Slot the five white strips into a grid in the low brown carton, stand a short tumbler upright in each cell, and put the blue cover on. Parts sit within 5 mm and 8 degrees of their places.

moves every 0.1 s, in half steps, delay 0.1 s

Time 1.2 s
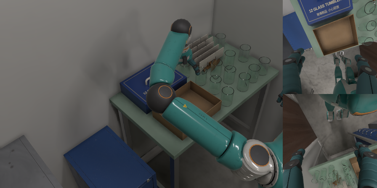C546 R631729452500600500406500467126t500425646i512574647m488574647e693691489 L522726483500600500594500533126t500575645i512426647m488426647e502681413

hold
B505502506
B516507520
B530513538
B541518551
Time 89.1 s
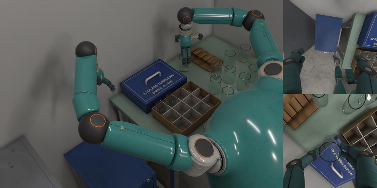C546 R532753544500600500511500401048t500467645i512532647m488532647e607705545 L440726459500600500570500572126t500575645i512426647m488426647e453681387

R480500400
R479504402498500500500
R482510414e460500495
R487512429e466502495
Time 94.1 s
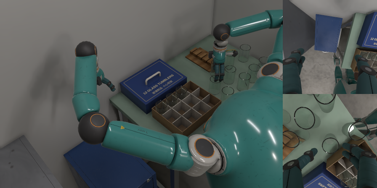C546 R570765528500600500503500400064t500459645i512540647m488540647e644699536 L440726459500600500570500572126t500575645i512426647m488426647e453681387

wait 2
R500508500
R498518500
R498532498
R498538498
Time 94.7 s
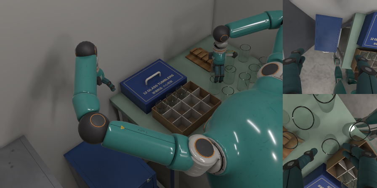C546 R570768528500600500503500400064t500459645i512540647m488540647e643701537 L440726459500600500570500572126t500575645i512426647m488426647e453680387

R500534498
R500522500
R500512500
hold
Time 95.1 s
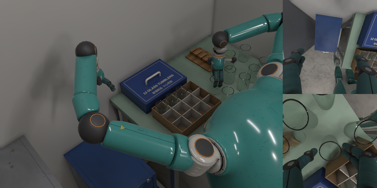C546 R570774527500600500503500400064t500459645i512540647m488540647e642703538 L440726459500600500570500572126t500575645i512426647m488426647e453680387

R500500500
Rt500504500i500496500m500496500
Rt500512500i500488500m500488500
Rt500512500
Rt500504500i500497500m500497500
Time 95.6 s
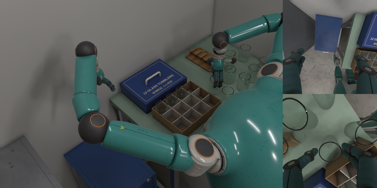C546 R570775527500600500503500400058t500462646i512537647m488537647e642703538 L440726459500600500570500572126t500575645i512426647m488426647e453680387

Rt500506499i500496499m500496499
Rt500511497i500493498m500492498
hold
Rt500512497i500491498m500490498
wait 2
R500488500
R500472500
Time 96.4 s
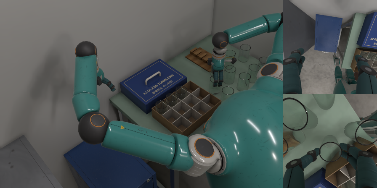C546 R570774527500600500503500400048t500467645i512532647m488533647e643702538 L440726459500600500570500572126t500575645i512426647m488426647e453681387

R494448500
R484430497500498500500
R464426493500496500500e469486512
R443436490498496500500e442496524
